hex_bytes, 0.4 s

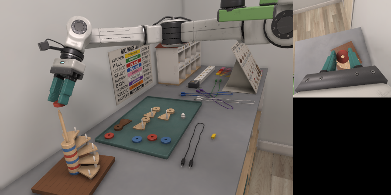R -287 223 593, -32 80 -51, -85 0 53, 38. Base. Camera 509, -4 38 92, 100 10 0

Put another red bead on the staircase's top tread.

84D7FF865800800800AE4800800800
